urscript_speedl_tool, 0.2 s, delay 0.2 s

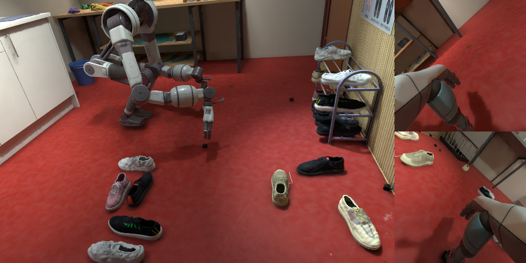R -24 952 1581, -10 99 2, -16 0 -99, 108, tips 21 -7 153, 30 122 154, 6 122 155. L -52 951 2235, -10 99 3, -23 0 -97, 108, tips 21 6 154, 30 -122 155, 5 -122 155. Base. Camera 1109, -6 51 86, 99 11 0

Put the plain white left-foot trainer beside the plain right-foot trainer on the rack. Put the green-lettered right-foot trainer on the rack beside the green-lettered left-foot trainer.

speedl(in_tool([0.000, 0.000, 0.000, 0.00, 0.00, 0.00]), a=5) # right
rq_move(24) # right
set_thumb([0.000, 0.000, 0.000]) # right
set_index([0.000, 0.000, 0.000]) # right
set_middle([0.000, 0.000, 0.000]) # right
speedl(in_tool([0.000, 0.000, 0.000, 0.00, 0.00, 0.00]), a=5) # left
rq_move(24) # left
set_thumb([0.000, 0.000, 0.000]) # left
set_index([0.000, 0.000, 0.000]) # left
set_middle([0.000, 0.000, 0.000]) # left
set_base([-0.028, -0.089, 0.00])
